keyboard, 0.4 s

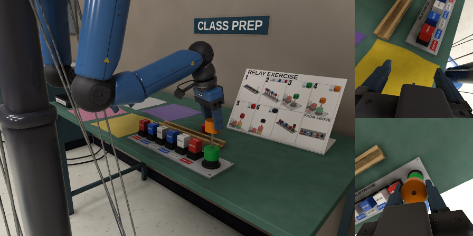R 117 280 795, 23 97 11, 43 0 -90, 49. L -242 330 1155, 58 74 -34, -51 0 -86, 94. Base. Camera 436, 0 31 95, 100 -1 0

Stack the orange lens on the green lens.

R> d1 f27 x1
